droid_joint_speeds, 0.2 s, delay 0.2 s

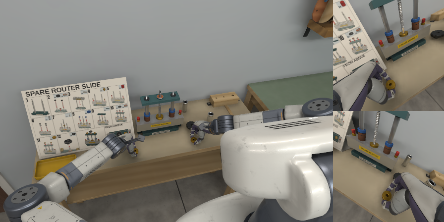R joints 85 39 -119 90 -135 26 -95, 617 -140 16, -3 29 -96, 100 9 0, 13, tips 15 26 124, 15 63 125, 6 45 63, -10 43 56, -22 42 50. L joints 62 43 -86 90 49 -39 60, 617 144 17, -3 -30 -95, -99 11 0, 13, tips 15 -26 124, 15 -63 125, 7 -45 63, -11 -43 56, -22 -42 51. Torso joints 684. Base. Camera -30 203 890, 69 -21 -70, -26 -96 4

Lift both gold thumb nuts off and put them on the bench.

[-0.01, 0.01, 0.02, 0.01, -0.04, 0.03, 0.03, 1.00, -0.001, -0.017, 0.008, -0.005, 0.023, 0.008, 0.000, 0.000, 0.000, 0.000, 0.000, 0.000, 0.000, 0.000, 0.000, 0.00, -0.01, 0.01, 0.01, -0.04, -0.04, 0.04, 1.00, 0.001, 0.023, 0.007, -0.003, -0.018, 0.008, 0.000, 0.000, 0.000, 0.000, 0.000, 0.000, 0.000, 0.000, 0.000, -0.001, 0.000, 0.000, 0.00]
